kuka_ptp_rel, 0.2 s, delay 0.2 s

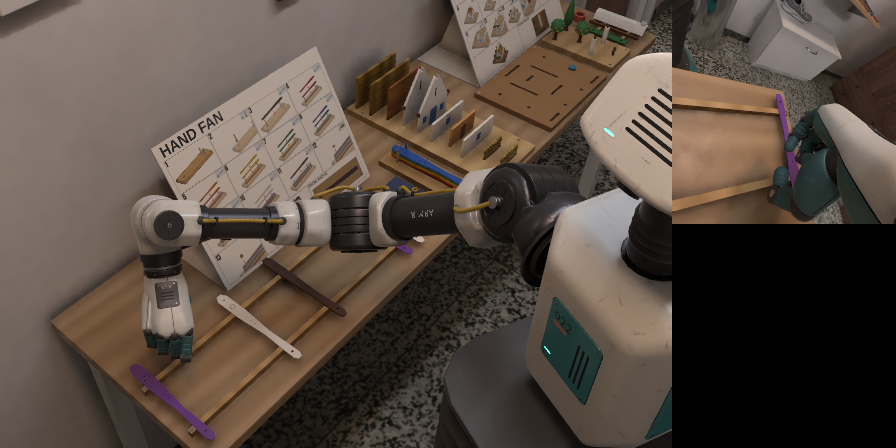R joints 27 45 81 80 -99 -79, 458 -421 848, 6 0 -100, 18 98 1, 9, tips 17 30 106, 17 65 108, 6 44 74, -9 41 66, -21 39 60. Torso joints 324. Base. Camera 519 332 1866, -28 -64 -72, -91 41 0

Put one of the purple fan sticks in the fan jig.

PTP_REL {A1 -3.78, A2 0.62, A3 4.09, A4 -0.97, A5 7.16, A6 9.96}
GRIP(9.3)
